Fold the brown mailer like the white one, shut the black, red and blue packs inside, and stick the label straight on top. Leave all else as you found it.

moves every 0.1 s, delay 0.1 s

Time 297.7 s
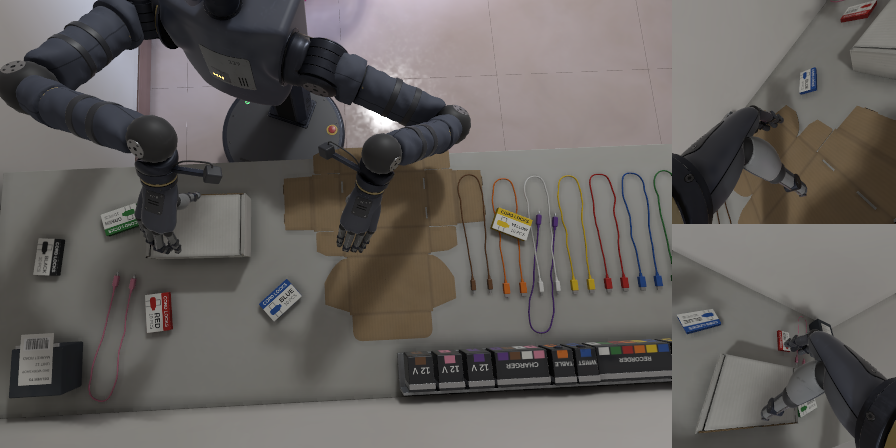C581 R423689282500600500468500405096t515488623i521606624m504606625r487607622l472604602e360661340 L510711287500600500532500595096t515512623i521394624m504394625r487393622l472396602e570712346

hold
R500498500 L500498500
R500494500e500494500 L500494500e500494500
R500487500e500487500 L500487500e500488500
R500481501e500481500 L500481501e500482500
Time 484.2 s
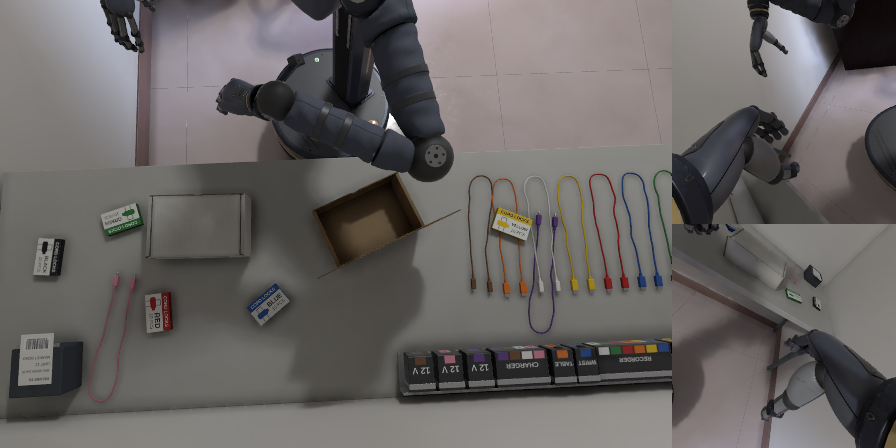C581 R381713408499600495481495402096t515488623i521606624m504606625r487606621l472604602e405725481 L448710355491599505585510449046t515484624i521423625m504423625r487422622l473420609e546674312

hold
L500500500
hold
hold
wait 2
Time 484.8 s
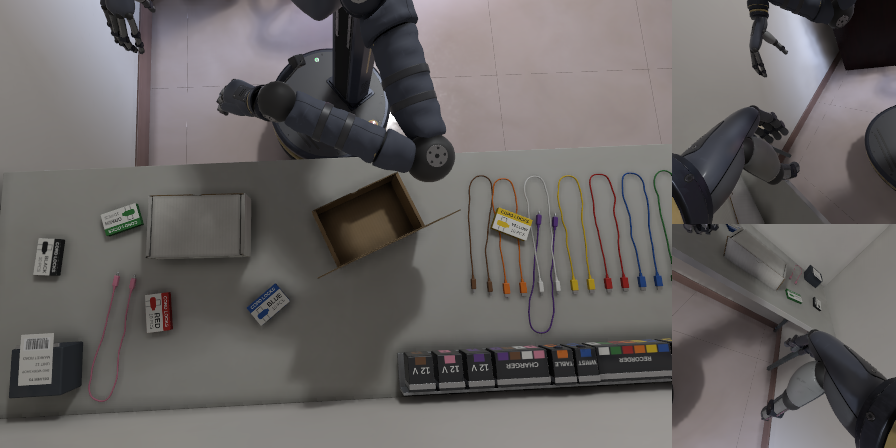C581 R381713408499600495481495402096t515488623i521606624m504606625r487606621l472604602e405725481 L448710355491599505585510449046t515484624i521423625m504423625r487422622l473420609e547674313

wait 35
R502499498499498500500
R504498495497495501500e499499503
R506497493495492502500e499499506
R509496491493489502500e499499507
R512495489492487502500e499498508
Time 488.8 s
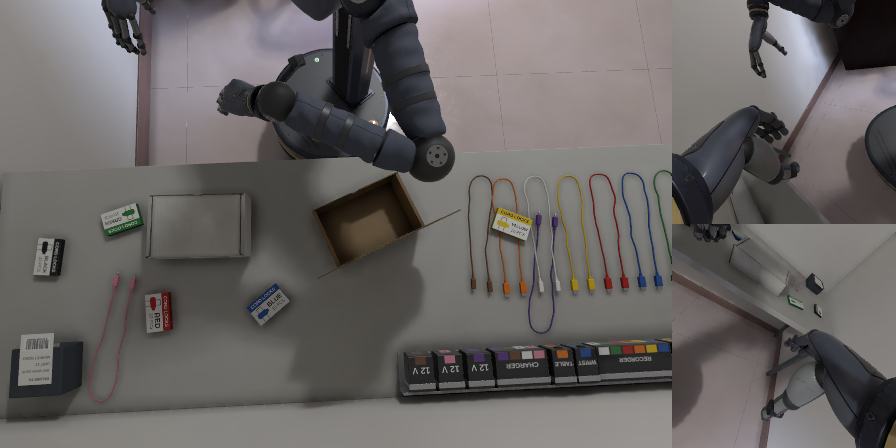C581 R383712406498599490490490401096t515488623i521606624m504606625r487606621l472604602e405725483 L448710355491599505585510449046t515484624i521423625m504423625r487422622l473420609e547674313

R514493487490485502500e498497510
R517490486487483502500e498497512
R521488486485482502500e499498513
R523486486483482501500e499497514
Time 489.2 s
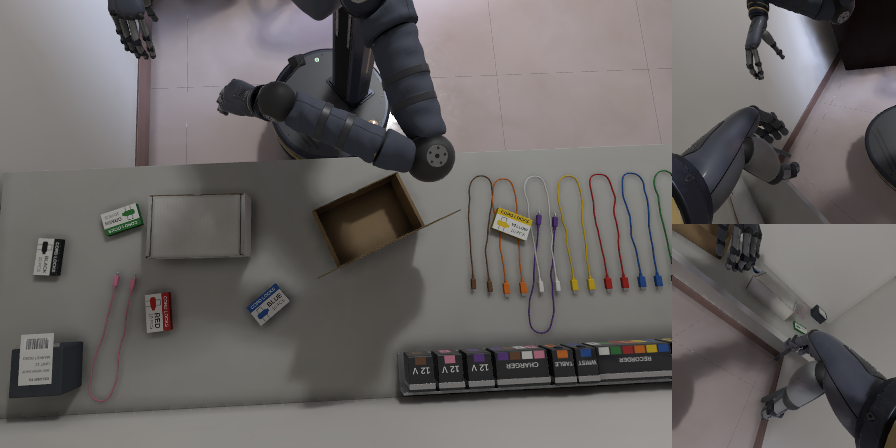C581 R390708399499596474514474404096t515488623i521606624m504606625r487606621l472604602e403723487 L448710355491599505585510449046t515484624i521423625m504423625r487422622l473420609e547674313

R525482487481482500500e498496516
R526478488478483499500e498495517
R526475490476485497500e498494518
R524472492475487495500e498493519
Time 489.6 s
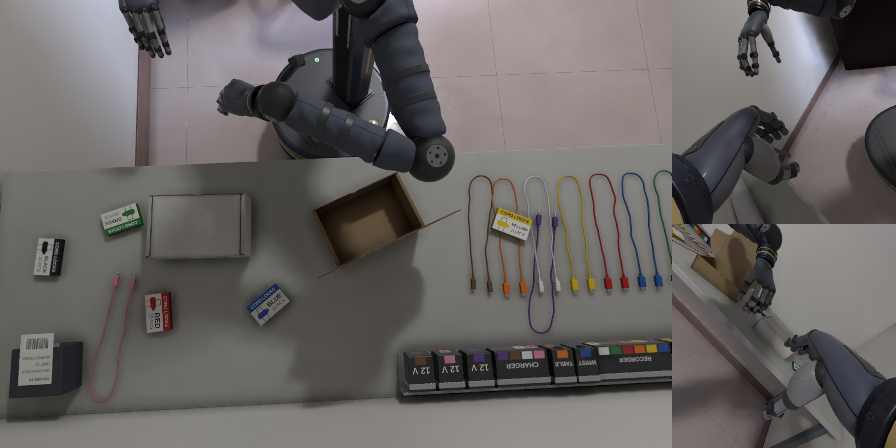C581 R401699393509585448537448423096t515488623i521606624m504606625r487606621l472604602e402721494 L448710355491599505585510449046t515484624i521423625m504423625r487422622l473420609e547674313

R520468494475490493500e498492519
R514466496475495491500e498491519
R506466497476500489500e498490520
R496468498477504487500e498489520
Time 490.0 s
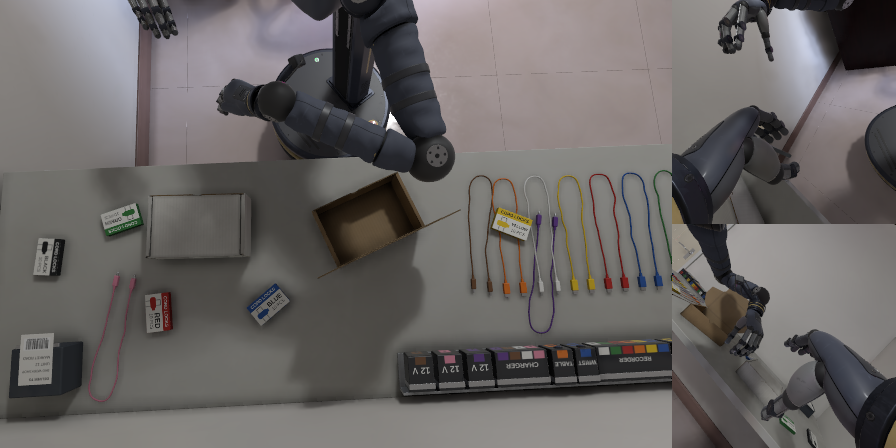C581 R409685390524559423537421451096t515488623i521606624m504606625r487607621l472604602e401717502 L448710355491599505585510449046t515484624i521423625m504423625r487422622l473420609e547674313

R485472498480509485500e498488520
R474479498485515484500e498488520
R465484498489519483500e497488517
R458485498492521484500e495489512
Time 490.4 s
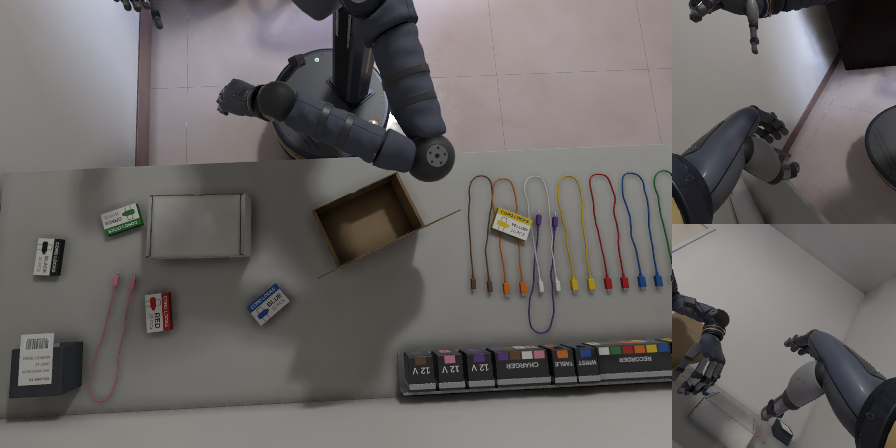C581 R401673388520532407512405470096t515488623i521606624m504606625r487607621l472604602e399712511 L448710355491599505585510449046t515484624i521423625m504423625r487422622l473420609e547674313

R452482498494523486500e492490505
R451483498497524488500e491492500
R452490500501523488500e491493498
R455500501506522488500e491493498
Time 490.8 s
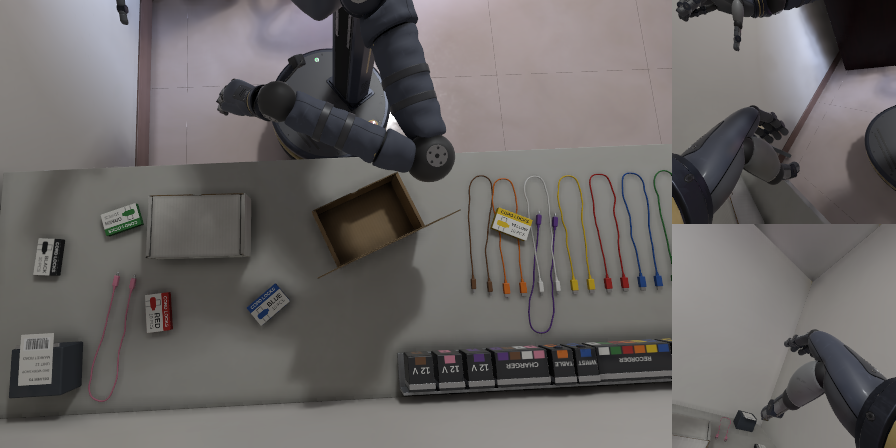C581 R378666387490525404481405477096t515488623i521606624m504606625r487607621l472604602e396707512 L448710355491599505585510449046t515484624i521423625m504423625r487422622l473420609e547674313

R460510502511520488500e491493497
R467519503516517488500e491492497
R475526504519513488500e491492498
R483530506522509490500e491492498
